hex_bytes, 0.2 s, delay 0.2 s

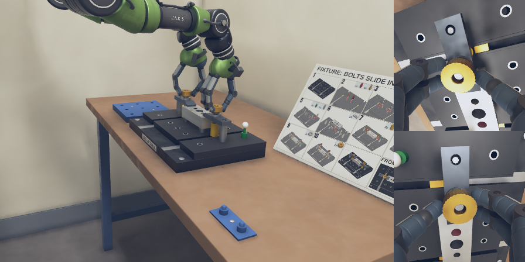R 71 270 1002, -13 99 -8, -83 -15 -53, 31, tips 0 -26 146, 12 21 147, -12 23 147. L -21 270 1180, -15 99 -2, 98 16 9, 31, tips 0 25 145, 12 -23 147, -12 -23 147. Base. Camera 413, 2 33 94, 100 -5 0

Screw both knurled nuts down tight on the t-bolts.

800800800800800800E42800800800800800800800800800800800800800800800E2C800800800800800800800800800800800800
